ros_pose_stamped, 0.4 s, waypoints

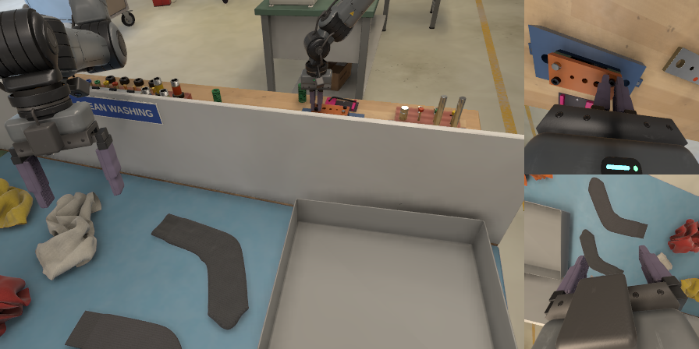R 598 -221 386, 24 0 -97, 0 -100 0, 94. L -1 306 84, 0 0 -100, -35 -94 0, 12. Base. Camera 1017 15 727, -75 6 -66, 16 98 -9
right_pose: {position: {x: 0.5981, y: -0.2212, z: 0.3859}, orientation: {x: -0.992, y: 0.000, z: -0.123, w: 0.000}}
right_gripper: {position: 0.0940}
left_pose: {position: {x: -0.0009, y: 0.3056, z: 0.0835}, orientation: {x: -0.984, y: 0.178, z: -0.001, w: 0.001}}
left_gripper: {position: 0.0118}
base: {forward: 0.0000, left: 0.0000, turn_left: 0.000}

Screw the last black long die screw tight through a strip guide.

right_pose: {position: {x: 0.5980, y: -0.2212, z: 0.3858}, orientation: {x: -0.992, y: 0.000, z: -0.122, w: 0.000}}
left_pose: {position: {x: -0.0008, y: 0.3056, z: 0.0835}, orientation: {x: -0.982, y: 0.189, z: -0.001, w: 0.001}}
left_gripper: {position: 0.0267}
base: {forward: 0.0000, left: 0.0001, turn_left: 0.000}
